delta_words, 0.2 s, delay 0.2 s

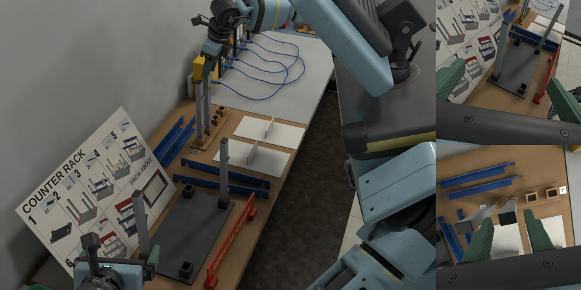R -33 738 1298, -24 97 10, 39 0 92, 42. L -182 723 588, 7 40 91, 100 1 -8, 110. Base. Camera 986, 0 62 78, 100 1 0

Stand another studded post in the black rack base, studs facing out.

R left 9 down 36 away 3 L right 0 B500500500
